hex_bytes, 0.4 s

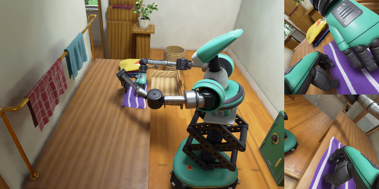R 29 905 1289, 0 100 0, -11 0 -99, 42, tips 15 18 124, 21 75 125, 4 75 125, -13 76 122, -28 77 109. L -97 905 1304, 0 100 -1, -10 -1 -99, 41, tips 15 -19 124, 21 -75 125, 4 -75 125, -12 -75 121, -28 -78 109. Base. Camera 1737, 1 59 81, 100 -2 0

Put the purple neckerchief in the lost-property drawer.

7FF8028B780080080090B8008008008008008008008008008008008008008008007FF7FA8BC80080080091E800800800800800800800800800800800800800800800800800800
